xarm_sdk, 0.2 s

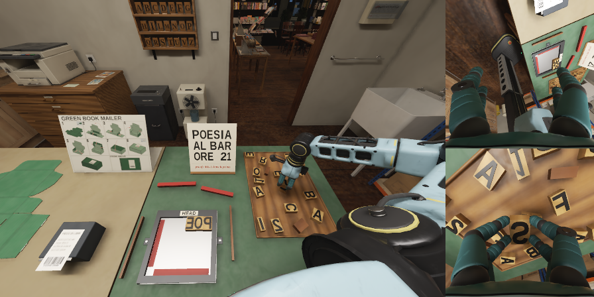R 343 -436 93, 0 0 -100, 59 -81 0, 29, tips 19 -23 130, 19 23 131, -19 23 131, -19 -22 131. L 245 433 349, 0 -39 -92, 72 -64 27, 112, tips 19 66 131, 19 -66 131, -19 -66 131, -19 66 131. Base. Camera 125 -34 655, 65 -30 -70, -42 -91 0
right.set_servo_cartesian([342.6, -436.1, 92.7, 180.0, 0.3, 36.2])
right.set_gripper_position(220)
right.move_thumb(18.6, -22.6, 130.4)
right.move_index(18.6, 22.5, 130.8)
right.move_middle(-18.6, 22.8, 130.6)
right.move_ring(-18.6, -22.2, 130.8)
left.set_servo_cartesian([244.6, 432.6, 349.4, 163.7, 16.3, 43.6])
left.set_gripper_position(850)
left.move_thumb(18.6, 66.1, 131.0)
left.move_index(18.6, -66.1, 131.0)
left.move_middle(-18.6, -66.1, 131.0)
left.move_ring(-18.6, 66.1, 131.0)
base.move(0.0, 0.0, 0.0)

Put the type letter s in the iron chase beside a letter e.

right.set_servo_cartesian([358.0, -347.8, 93.3, 180.1, -0.2, 66.2])
right.set_gripper_position(106)
right.move_thumb(18.6, -14.4, 128.0)
right.move_index(18.6, 8.4, 126.2)
right.move_middle(-18.6, 8.7, 126.1)
right.move_ring(-18.6, -8.0, 126.1)
left.set_servo_cartesian([244.7, 432.5, 349.5, 163.6, 16.3, 43.5])
